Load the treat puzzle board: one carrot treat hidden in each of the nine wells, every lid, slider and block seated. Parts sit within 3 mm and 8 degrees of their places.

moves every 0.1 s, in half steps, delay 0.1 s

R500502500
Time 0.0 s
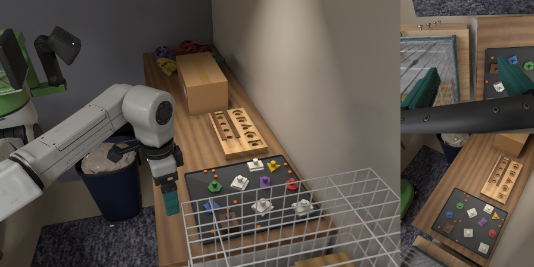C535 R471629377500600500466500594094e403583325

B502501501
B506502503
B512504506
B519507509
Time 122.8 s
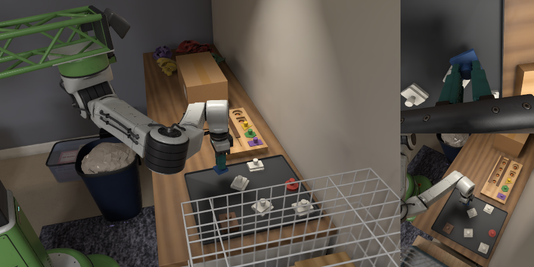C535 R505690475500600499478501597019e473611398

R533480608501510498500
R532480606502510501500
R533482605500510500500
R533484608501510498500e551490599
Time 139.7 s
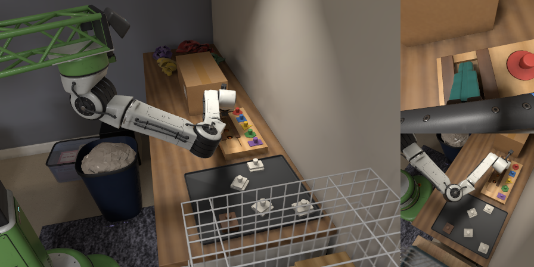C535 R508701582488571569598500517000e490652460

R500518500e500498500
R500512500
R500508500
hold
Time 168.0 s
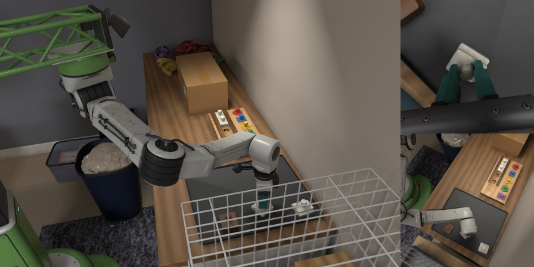C535 R537704437500600500514500599019e468618394

hold
hold
hold
R499486504
R497470516500496500500
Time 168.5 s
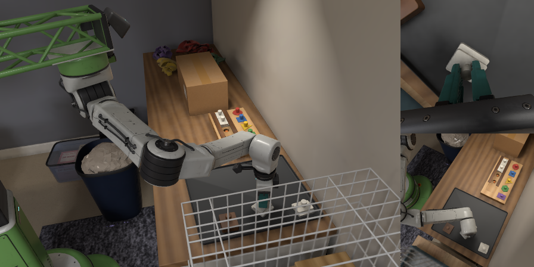C535 R537704437500600500514500599019e468618394

R490464544500484500500e511466506
R486468574500472500500
R481472593500466500500
R478478599500464500500
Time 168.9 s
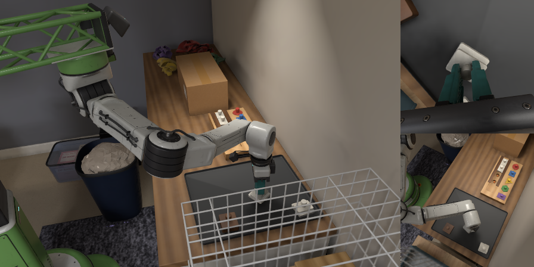C535 R535696450500600500497500600019e472613397

R479480602500462500500e539484537
R479484602500460500500e541478541
R479486602500460500500
R479486602500462500500
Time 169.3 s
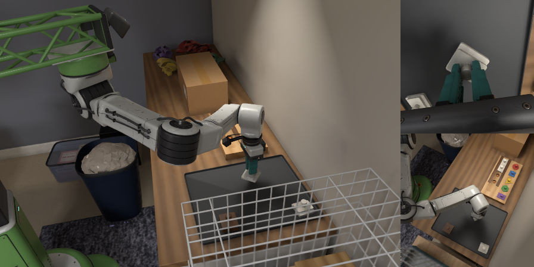C535 R530692472501600500469500595019e480610406

R479488602500462500500
R479490602502462501500e543494561
R479494602502462501500e542492566
R479494602500462500500e539496569
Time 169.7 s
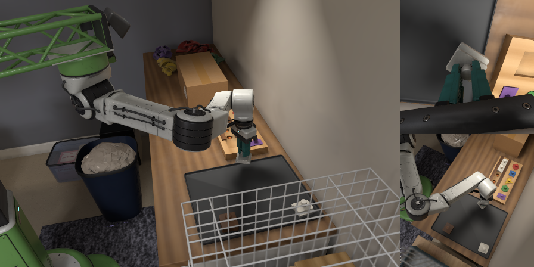C535 R526690491500600500446500584019e486610415

R479496602500462500500e537500572
R480498600500462500500e536498579
R479504594500466500500e532500578
R483508584501472498500e524504569
